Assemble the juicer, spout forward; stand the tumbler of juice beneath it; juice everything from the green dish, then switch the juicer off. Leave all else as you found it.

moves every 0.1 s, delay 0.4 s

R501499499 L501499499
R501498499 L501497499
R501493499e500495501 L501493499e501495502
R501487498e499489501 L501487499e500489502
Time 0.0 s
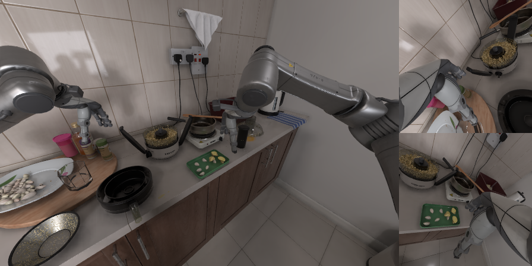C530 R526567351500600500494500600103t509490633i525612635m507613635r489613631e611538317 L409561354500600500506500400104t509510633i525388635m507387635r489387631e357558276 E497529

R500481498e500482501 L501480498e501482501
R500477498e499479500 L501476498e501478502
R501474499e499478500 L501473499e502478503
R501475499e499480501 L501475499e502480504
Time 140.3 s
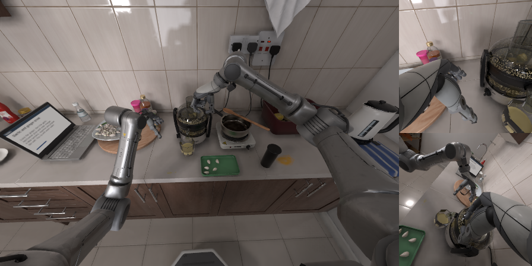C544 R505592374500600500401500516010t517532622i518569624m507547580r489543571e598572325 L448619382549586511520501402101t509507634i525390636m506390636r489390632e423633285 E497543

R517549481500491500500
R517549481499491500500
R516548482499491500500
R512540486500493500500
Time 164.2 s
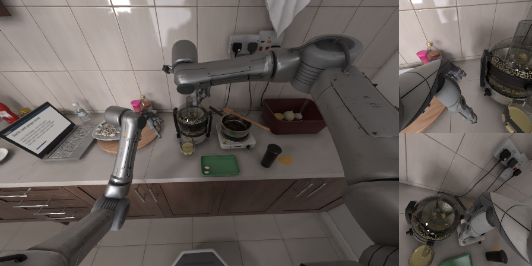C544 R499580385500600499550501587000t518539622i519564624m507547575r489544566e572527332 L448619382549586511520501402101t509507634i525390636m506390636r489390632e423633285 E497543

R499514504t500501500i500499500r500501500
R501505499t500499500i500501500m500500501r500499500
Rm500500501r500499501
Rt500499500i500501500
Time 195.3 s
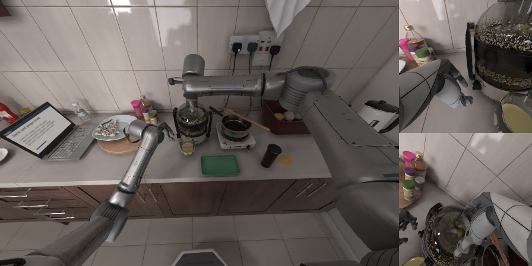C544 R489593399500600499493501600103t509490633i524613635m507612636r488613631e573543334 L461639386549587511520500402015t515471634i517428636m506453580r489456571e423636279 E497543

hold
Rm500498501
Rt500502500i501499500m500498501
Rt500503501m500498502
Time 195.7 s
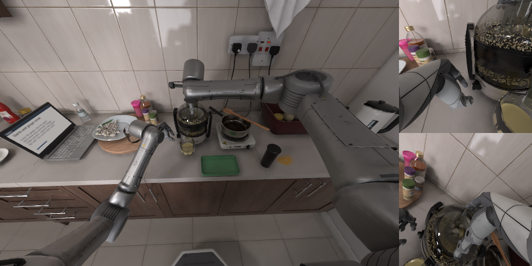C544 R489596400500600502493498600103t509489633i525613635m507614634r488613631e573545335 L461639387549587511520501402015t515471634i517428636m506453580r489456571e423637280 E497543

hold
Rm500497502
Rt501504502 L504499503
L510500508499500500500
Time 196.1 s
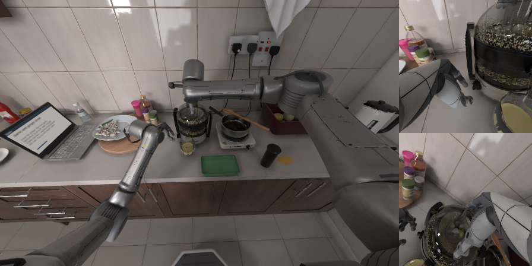C544 R489596400500600502493498600103t508488632i525613635m506614634r488613631e572545335 L461639387549587511520501402015t515471634i517428636m506453580r489456571e423636280 E497543

L513500509
Rt501505502i499499500m500497502 L510500506e500495508
R501511498i499500500 L506499501e493496504
Rm500497502 L503500496e490498500
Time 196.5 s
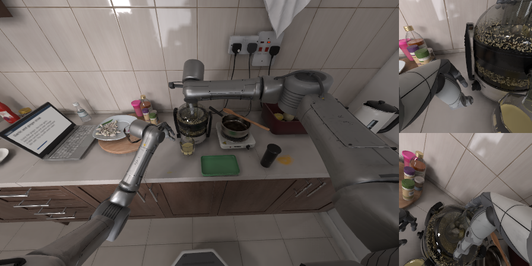C544 R489596400500600502493498600103t509488632i525612635m506614635r488613631e573545336 L462639388549586511520500402015t515471634i517428636m506453580r489456571e423636281 E497543

Rm500496502 L503500494e493500498
Rt501506501 L503500493
L503500493
Rm501495502 L503500493i500505499
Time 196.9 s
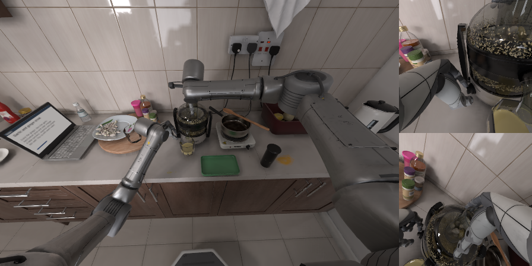C544 R489596400500600502493498600103t509489633i525613634m506614635r488613631e572545335 L465639390549587510520500402015t515471634i517428636m506453580r489456571e423634284 E497543

Rt501507502 L503500493i500508499
Rm501494502 L503501494i501511498
Li501515498
L502502497i502516497
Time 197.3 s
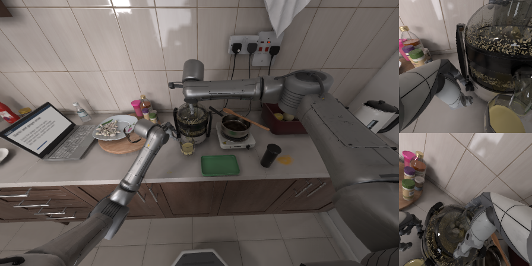C544 R489596400500600503493497600103t509488632i525613634m506614635r488613631e572545335 L466639387549587510521500402018t515471634i516420637m506453580r489456571e422635282 E497543

Rt501508502 Li501513497
Rm500493502 Li501513497
hold
Ri500499500 L500501499i501512498
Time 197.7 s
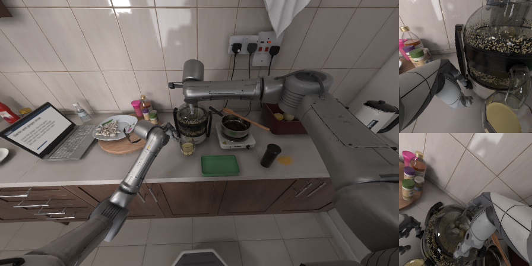C544 R489596400500600503493497600103t509489632i525613634m507614635r488613631e573545335 L467638386549586511521500402017t515471634i516423636m506453580r489456571e422636281 E497543

Rt501509502m500492502 L499497501i501513498
Ri501499500 L494495502
L485496503
Rt501510503i500498501 L482496503i499496501
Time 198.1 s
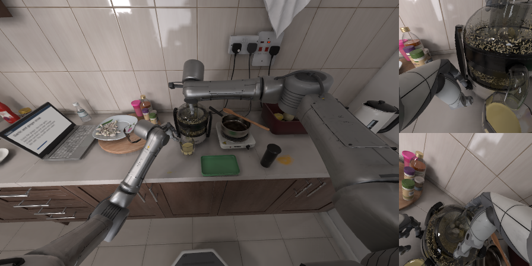C544 R489596400500600503493497600103t509489632i525613634m506614635r488613631e572545335 L467638386549586511521501402016t515471634i516426635m506453580r489456571e422636281 E497543

Rt501511503i500496501m500491502 L489498502i499491502
Rt501510503i500494502 Li499491502
Rt501509502i499494502
Rt501508502i499493502m501491503
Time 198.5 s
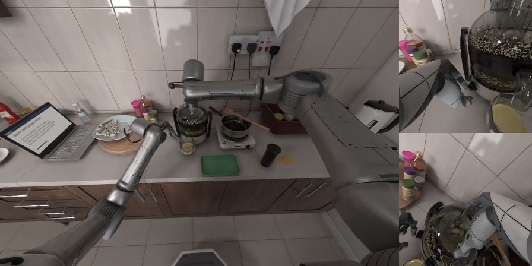C544 R489596400500600503493497600103t509489632i525612634m506614635r488613631e572545335 L463636386549587510520500402010t515471634i517438634m506453580r489456571e420635282 E497543

Ri499492502
Rt501507502i499492502m500490502
Rt501507501i499492502 L500501501
Rt501506501i499491502
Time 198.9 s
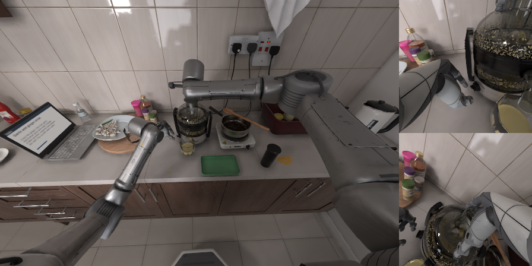C544 R489596400500600503493497600103t509489632i525610635m506614635r488613631e572545335 L461636387549587510520500402014t515471634i516428636m506453580r489456571e418634282 E497543

L500500501
hold
Ri499491502 L500500500
Rm501491501
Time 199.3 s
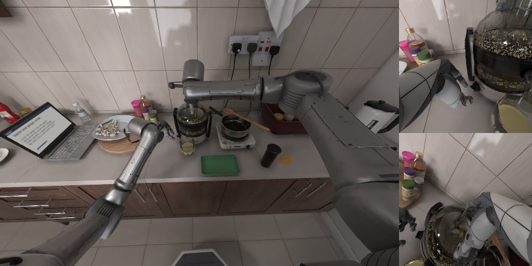C544 R489596400500600503493497600103t508487632i525609636m506613636r488613631e573545335 L461636387549587510520500402014t515471634i516428636m506453580r489456571e418634282 E497543

hold
Ri499490502
hold
hold
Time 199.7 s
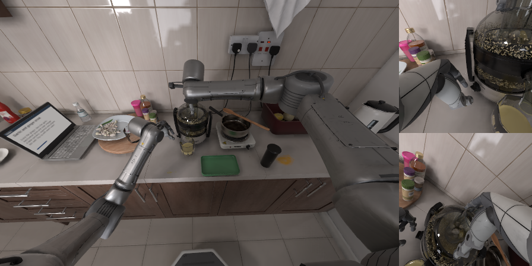C544 R489596400500600503493497600103t509488632i525609636m506613636r488613631e573545335 L461636387549587510520500402014t515471634i516428636m506453580r489456571e418634282 E497543

hold
hold
hold
hold
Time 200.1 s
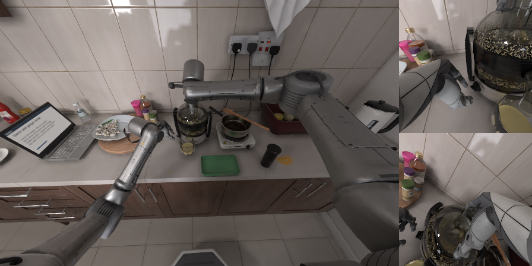C544 R489596400500600503493497600103t509488632i525608636m506613635r488613631e573545335 L461636387549587510520500402014t515471634i516428636m506453580r489456571e418634282 E497543

hold
hold
hold
hold
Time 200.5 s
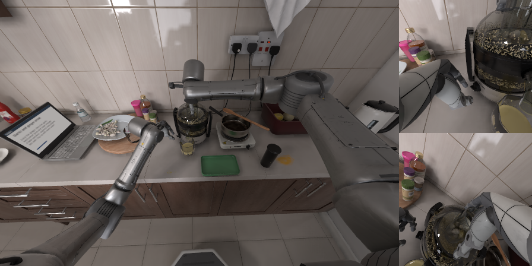C544 R489596400500600503493497600103t509488632i525608636m506613635r488613631e573545335 L461636387549587510520500402014t515471634i516428636m506453580r489456571e418634282 E497543

hold
hold
hold
hold
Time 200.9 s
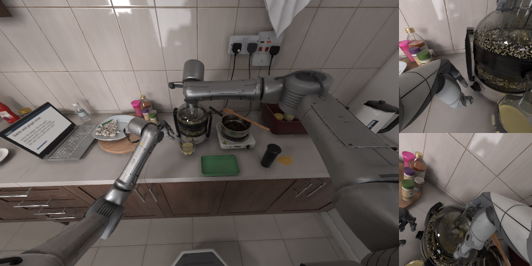C544 R489596400500600503493497600103t509488632i525608636m506613635r488613631e573545335 L461636387549587510520500402014t515471634i516428636m506453580r489456571e418634282 E497543

hold
R501492498499500500500
R501475498500500500500
R500462499t500503501m500497500
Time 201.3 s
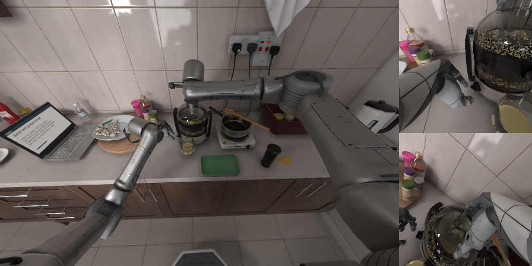C544 R489596400500600503493497600103t509488632i525608636m506613635r488613631e573545335 L461636387549587510520500402014t515471634i516428636m506453580r489456571e418634282 E497543

R502459496500500500500t501505501i500503499m500500499r500497500e498477498
R511462492500497500500t501507501i501504498m499498499r500494500e511478495
R522470487500493500500i501501498m499496499r500491500
R536483482499490500500t501504500i501501499m500495500r500494500
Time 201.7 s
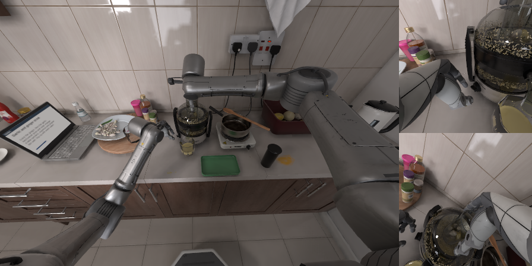C544 R489589399500600504493496600092t509493633i524599638m507604637r488613631e573543334 L461636386549587510520499402014t515471634i516428636m506453580r489456571e418634281 E497543

R547495477499488500500t501503500i500498499m500496500r500494500
R551504474499486500500t500499500i500501500m500499500r500495500
R551508473499486500500t500503500i500498500m500499500e557505475
R550511473499486499500t500501500e555505471
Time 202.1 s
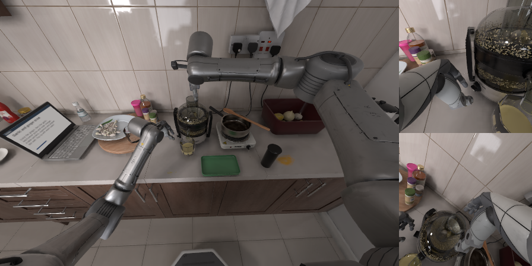C544 R495575396500600504486496599085t510500634i525601636m506602635r488605631e579534332 L461636386549586510520500402014t515471634i516428636m506453580r489456571e419634281 E497543

R549512473499486499500i500499500e552506468
R548514473499486500500t500503500i500498500m500498500e548505465
R548516474498486500500t500500499i500499500m500500499
R548517474498486499500t500502500m500499500
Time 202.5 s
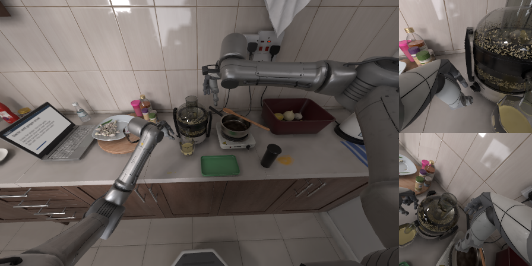C544 R515577386499600504468496595081t511502634i525600636m506599635r488599631e602535323 L461636386549587510520500402014t515471634i516428636m506453580r489456571e418634281 E497543

R548517474499486499500t500499500m500501500
R548518473499486500500
R547519474499486500500
R546520474499486500500
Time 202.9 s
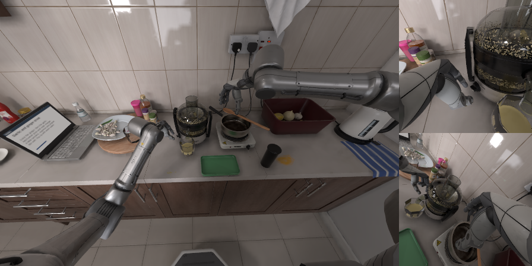C544 R535583375499600503449497586078t511504634i525599636m506598635r488599631e624537308 L461636386549587510520500402014t515471634i516428636m506453580r489456571e418634281 E497543

R545521474499486499500
R545522474499486499500
R544523475499486499500
R543525475498487500500
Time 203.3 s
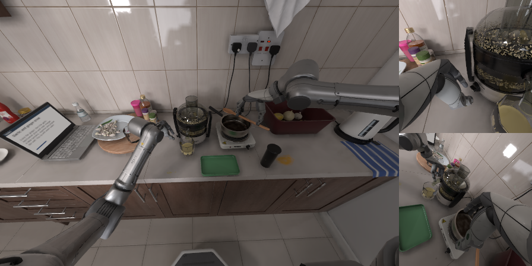C544 R555591365499600502432498573078t511504634i525599636m506599635r488599631e639536290 L461636386549587510520500402014t515471634i516428636m506453580r489456571e418634281 E497543

R539526477498487500500
R530524481499490499500
R519521487499493499500
R509513493499496499500
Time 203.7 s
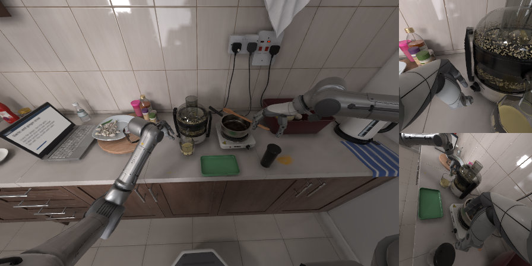C544 R574601355499600502419499558078t511504634i525599636m506599635r488599631e647534272 L461636387549587510520500402014t515471634i516428636m506453580r489456571e418634281 E497543

hold
hold
hold
hold
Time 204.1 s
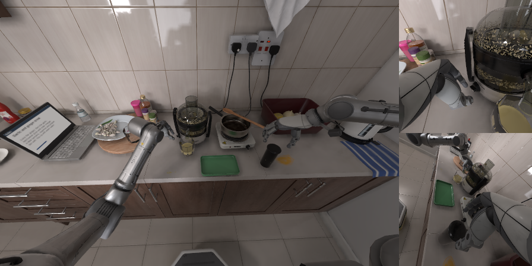C544 R586610348499600500412499547078t511504634i525599636m506599635r488599631e649533265 L461636387549587510520500402014t515471634i516428636m506453580r489456571e418634282 E497543

hold
R498499499
hold
R498499499
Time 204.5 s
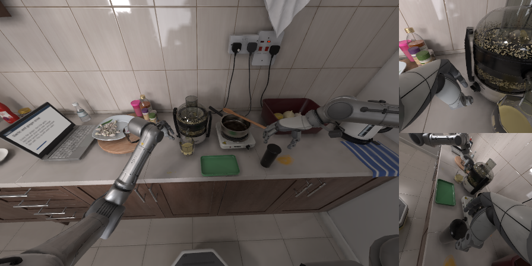C544 R586611348500600500411500546078t511504634i525599636m506599635r488599631e649534265 L461636387549587510520500402014t515471634i516428636m506453580r489456571e418634281 E497543

hold
hold
hold
hold
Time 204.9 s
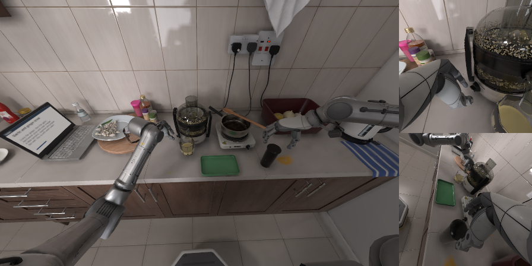C544 R586611348500600500411500546078t511504634i525599636m506599635r488599631e649534265 L461636387549587510520500402014t515471634i516428636m506453580r489456571e418634281 E497543

hold
R500507500e499500505
R500515501
R500519501
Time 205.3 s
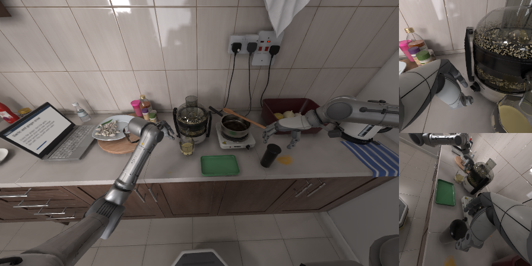C544 R586611348500600500411500546078t511504634i525599636m506599635r488599631e649534265 L461636387549587510520500402014t515471634i516428636m506453580r489456571e418634281 E497543

R500520500
R499518499
R499515498
R499509499
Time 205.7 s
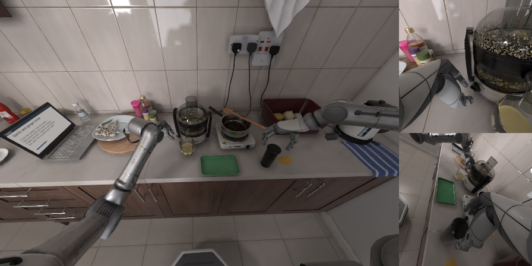C544 R586615348500600500411500546078t511504634i525599636m506599635r488599631e649534266 L461636387549587510520500402014t515471634i516428636m506453580r489456571e418634281 E497543

hold
hold
Rt500501500i500499500m500498500r500498500
Rt501504500i500496500m500495500r500494500
